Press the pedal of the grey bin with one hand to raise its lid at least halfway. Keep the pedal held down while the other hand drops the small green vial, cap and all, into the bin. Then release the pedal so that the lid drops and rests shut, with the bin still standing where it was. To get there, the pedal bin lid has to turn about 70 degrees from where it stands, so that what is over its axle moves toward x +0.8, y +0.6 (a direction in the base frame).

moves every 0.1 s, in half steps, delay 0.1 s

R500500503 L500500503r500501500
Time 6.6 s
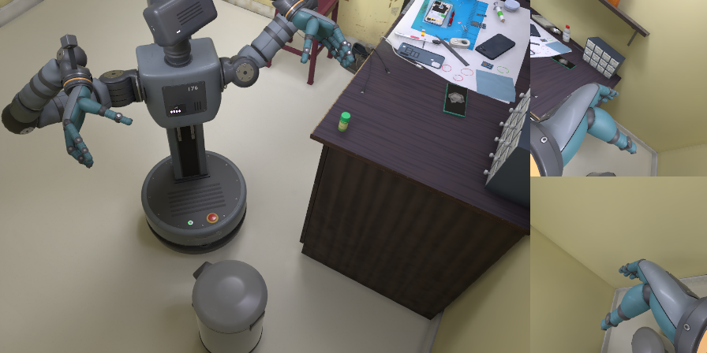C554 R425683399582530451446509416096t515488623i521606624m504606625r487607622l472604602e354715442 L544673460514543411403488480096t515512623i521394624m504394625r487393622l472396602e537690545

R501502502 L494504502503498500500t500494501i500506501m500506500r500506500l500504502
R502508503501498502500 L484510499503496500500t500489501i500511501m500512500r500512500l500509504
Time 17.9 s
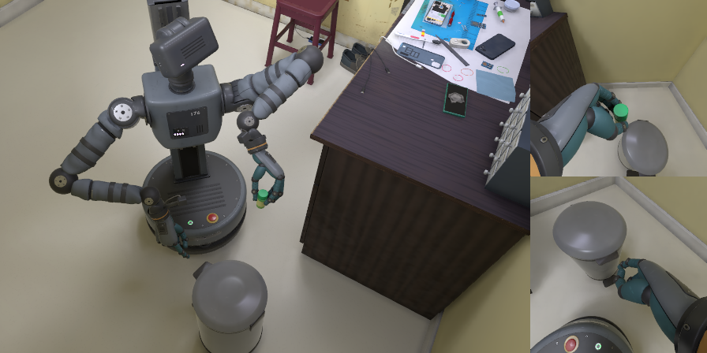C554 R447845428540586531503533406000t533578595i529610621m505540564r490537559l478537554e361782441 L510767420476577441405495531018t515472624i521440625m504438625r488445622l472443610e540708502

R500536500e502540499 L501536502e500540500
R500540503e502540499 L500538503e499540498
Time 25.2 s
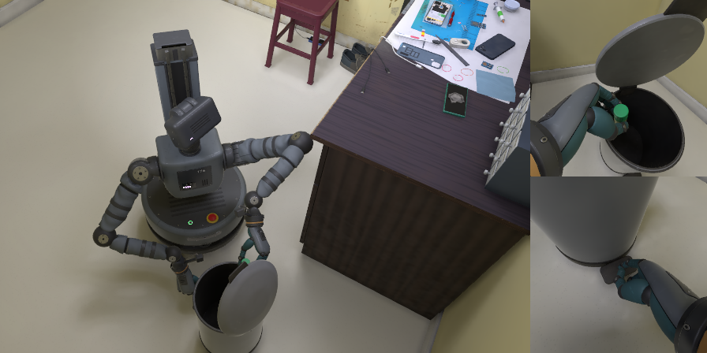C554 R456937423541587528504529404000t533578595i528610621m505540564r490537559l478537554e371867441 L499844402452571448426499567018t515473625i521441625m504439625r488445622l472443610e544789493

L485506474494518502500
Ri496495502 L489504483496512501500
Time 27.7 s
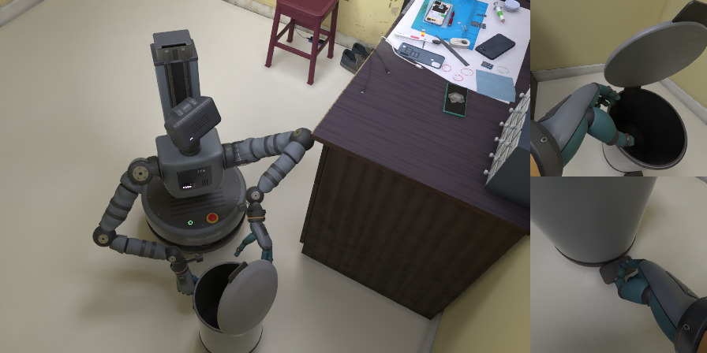C554 R455937423541587528503529404000t533578595i529610622m505540564r490537559l478537554e371866441 L503841409457571445420498560083t515503625i521404626m504404626r488404622l473406607e545789498

R496506508 L537480565512466499500l500497499e497490545
R496500508 L534484560510468500500r500499500l501501501
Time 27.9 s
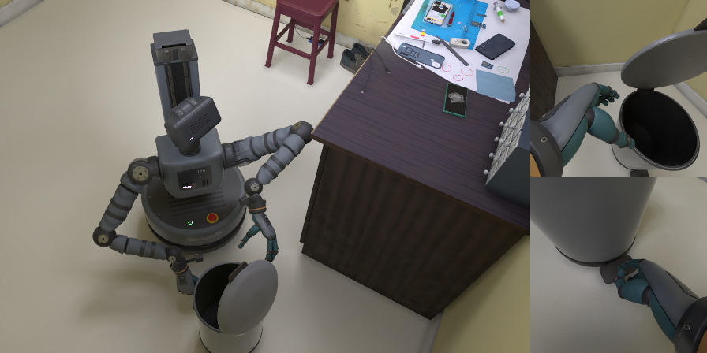C554 R455937423541587528503530405000t533578595i529610622m505540564r490537559l478537554e371866441 L508839416464574442413496549088t515505625i521402626m504402625r488402622l472402605e545787503

R498492507 L526486550509472498500l501501501
R498486504 L520488535506480498500l500499500
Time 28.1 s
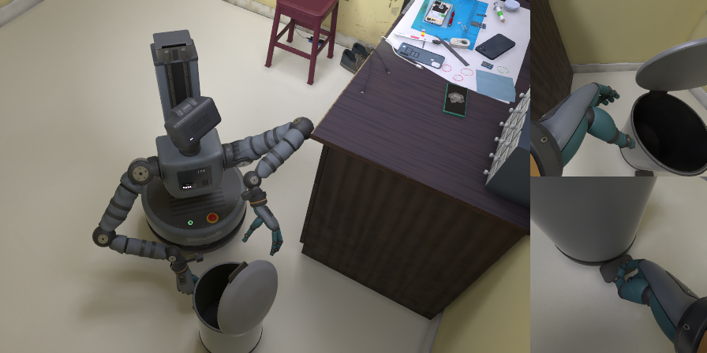C554 R455937424540587529503531405000t533578595i526607623m505540564r490537559l478537554e371866440 L512838422471575441408495539088t515505625i521402626m504402625r488401622l472402606e545786508

R500480500i499497500 L512492521504490499500l500499499
R500480500 L506496511503494500500
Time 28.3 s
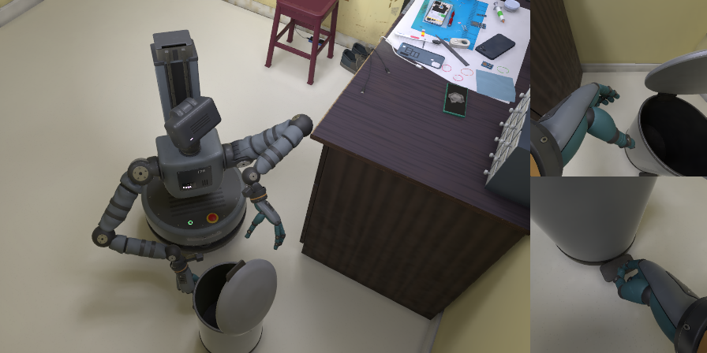C554 R455935424540586530503532405000t533578595i525605623m505540564r490537559l478537554e371866440 L514837425475577441406495533088t515505625i521402626m504402625r487401622l472402605e544785511

R500480500i500499500
R500480500i501503499 Ll500501501
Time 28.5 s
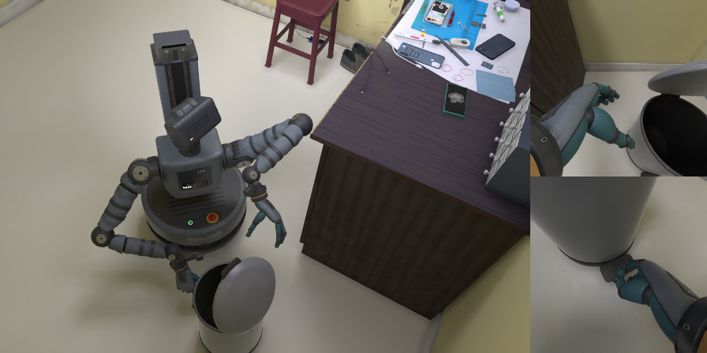C554 R455932424540586531503532405000t533578595i525603623m505540564r490537559l478537554e371865439 L514837426476577441405494531088t515505625i521402626m504402625r487401622l473402605e544785512

R500480500i502505499
R500478500i503506498
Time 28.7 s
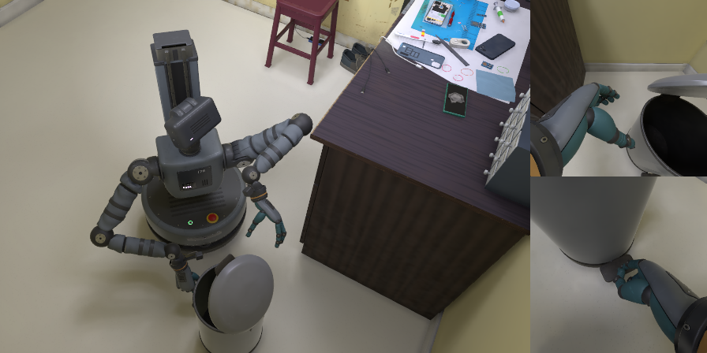C554 R455930425540586531503533405000t533578595i525604623m505540564r490537559l478537554e370864439 L514836426476577441405494531088t515505625i521402626m504402625r487401622l472401605e544785511

R498474501 Ll500499500
R495466504i502502499
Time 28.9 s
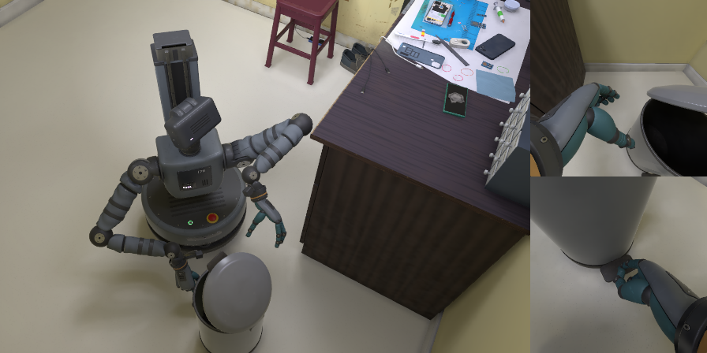C554 R455928425540586531503533406000t533578595i527608622m505540564r490537559l478537554e370863439 L514836426476577441405494531088t515505625i521402626m504402625r487401622l472402606e544785511

R488460507i501501500
R473452518
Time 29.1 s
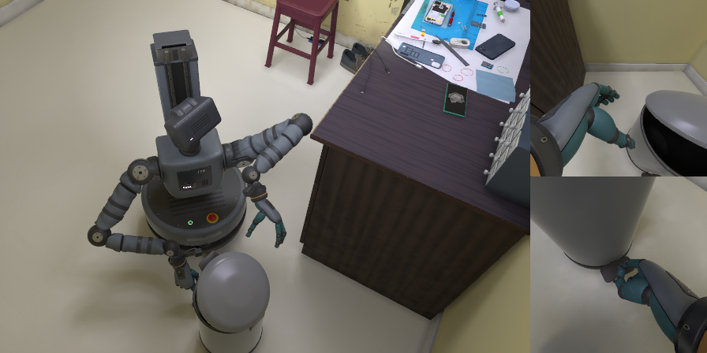C554 R454924425540586531503533405000t533578595i528609621m505540564r490537559l478537554e369861438 L514836426476577441405494531088t515505625i521402626m504402625r487401622l473402606e544785511

R461448525
R455454527
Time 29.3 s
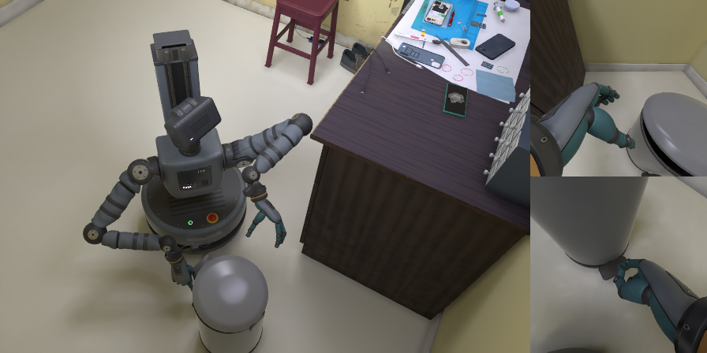C554 R451918427540586531502532405000t533578595i529610621m505540564r490537559l478537554e365858439 L514836426476577441405494531088t515505625i521402626m504402625r487401622l473402606e544785511

R456466529
R467478523
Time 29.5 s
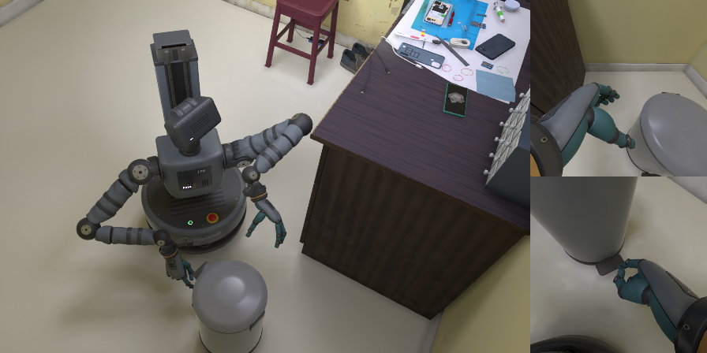C554 R446913430540586531502532405000t533578595i529610621m505540564r490537559l478537554e360855441 L514836426476577441405494531088t515505625i521402626m504402625r487401622l473402606e544785511

R480488513
R489496506
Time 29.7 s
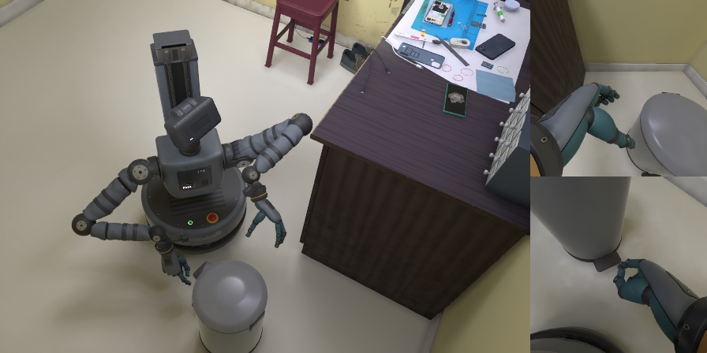C554 R442911432540586531502532405000t533578595i529610622m505540564r490537559l478537554e356852444 L514836426476577441405494531088t515505625i521402626m504402625r487401622l473402606e544785511

hold
hold
